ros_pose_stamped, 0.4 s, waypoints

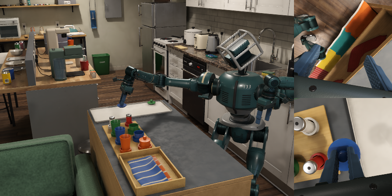R 408 -651 133, 25 -24 -94, -69 -72 0, 16. L 388 204 164, 6 -10 -99, 93 -34 9, 80. Base. Camera 1986 420 811, -82 -46 -32, -48 88 -2
right_pose: {position: {x: 0.4084, y: -0.6515, z: 0.1327}, orientation: {x: 0.915, y: -0.365, z: 0.161, w: 0.065}}
right_gripper: {position: 0.0165}
left_pose: {position: {x: 0.3880, y: 0.2036, z: 0.1635}, orientation: {x: 0.820, y: 0.570, z: -0.006, w: 0.060}}
left_gripper: {position: 0.0802}
base: {forward: 0.0000, left: 0.0000, turn_left: 0.000}

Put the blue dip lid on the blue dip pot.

right_pose: {position: {x: 0.4936, y: -0.5211, z: 0.1273}, orientation: {x: 0.955, y: -0.243, z: 0.168, w: 0.040}}
right_gripper: {position: 0.0001}
base: {forward: 0.0001, left: 0.0002, turn_left: 0.000}
